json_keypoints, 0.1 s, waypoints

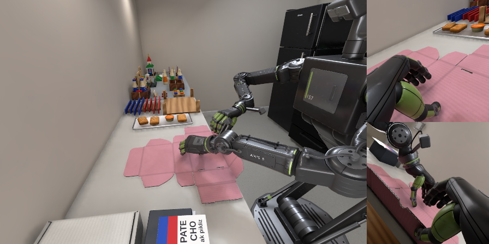R 476 -55 913, 51 34 -79, 66 43 61, 53, tips 14 10 124, 21 78 125, 4 78 125, -12 79 122, -27 81 109. L 611 -8 867, 4 -52 -85, -86 41 -29, 48, tips 15 -16 124, 21 -80 126, 4 -79 125, -12 -80 122, -27 -82 109. Base. Camera 687 616 1312, -6 -90 -44, -99 9 -5
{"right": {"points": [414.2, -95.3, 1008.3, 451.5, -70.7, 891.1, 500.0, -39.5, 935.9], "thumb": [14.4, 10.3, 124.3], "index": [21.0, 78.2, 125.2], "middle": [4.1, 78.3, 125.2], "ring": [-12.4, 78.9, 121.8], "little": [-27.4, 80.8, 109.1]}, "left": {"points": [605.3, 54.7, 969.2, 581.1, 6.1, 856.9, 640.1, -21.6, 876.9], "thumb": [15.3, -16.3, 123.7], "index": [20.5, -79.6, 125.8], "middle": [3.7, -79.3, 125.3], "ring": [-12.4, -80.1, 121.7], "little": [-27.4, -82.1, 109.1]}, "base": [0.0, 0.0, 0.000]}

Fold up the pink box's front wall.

{"right": {"points": [462.3, -95.0, 1013.8, 505.5, -67.1, 901.9, 542.4, -43.1, 935.9], "thumb": [13.5, 22.5, 123.2], "index": [20.9, 78.3, 125.2], "middle": [4.1, 78.5, 125.2], "ring": [-12.5, 78.7, 121.7], "little": [-27.4, 81.0, 108.9]}, "left": {"points": [602.9, 55.8, 955.3, 573.3, 10.9, 840.7, 643.5, -22.4, 864.3], "thumb": [5.0, -3.1, 123.6], "index": [20.6, -79.5, 125.8], "middle": [3.4, -79.4, 125.5], "ring": [-12.4, -80.0, 121.7]}, "base": [0.1, -0.5, 0.000]}
